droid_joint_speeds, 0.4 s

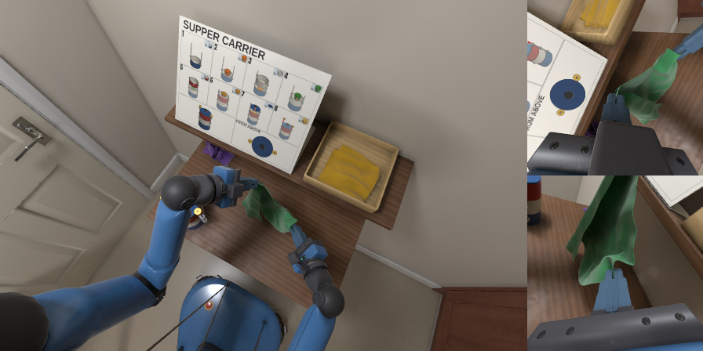R joints -1 -14 122 43 -62 86, 486 -77 252, 64 61 -48, 72 -26 64, 2. L joints -7 6 137 19 -96 -67, 516 90 380, 63 -41 -66, -77 -25 -58, 2. Torso joints 792. Base. Camera 293 -51 1037, 36 17 -92, 47 -88 2

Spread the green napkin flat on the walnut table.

[-0.02, 0.17, 0.23, -0.44, -0.45, 0.21, 0.97, 0.36, -0.06, -0.22, 0.68, 0.08, -0.49, 0.97, 0.000, 0.000, 0.000, 0.000]
